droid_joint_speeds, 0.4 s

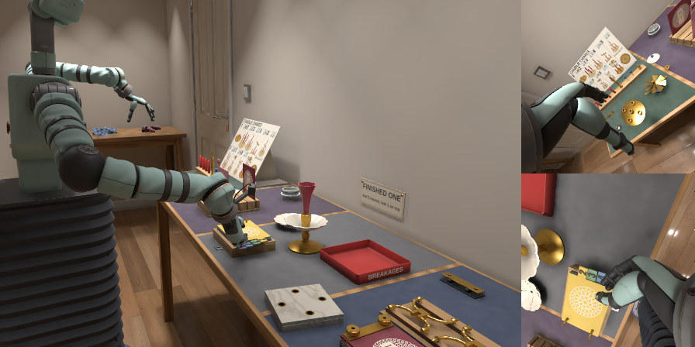R joints 0 71 -11 90 112 -57 130, 439 -448 881, 61 73 -33, -7 -36 -93, 13, tips 13 27 104, 17 52 105, 4 52 105. L joints -67 100 72 123 100 -60 51, 378 413 1105, 0 0 -100, -100 0 0, 81, tips 13 10 103, 18 -89 104, 3 -90 105. Torso joints 297. Base. Camera -22 -1409 1289, 46 86 -23, 88 -47 0

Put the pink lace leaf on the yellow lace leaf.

[0.23, -0.01, -0.12, 0.52, -0.79, 0.09, 0.02, 0.84, 0.000, 0.000, 0.000, 0.000, 0.000, 0.000, 0.000, 0.000, 0.000, 0.00, 0.00, 0.01, 0.00, 0.01, -0.01, 0.00, 0.00, 0.000, 0.000, 0.000, 0.000, 0.000, 0.000, 0.000, 0.000, 0.000, -0.002, 0.000, 0.000, 0.000]
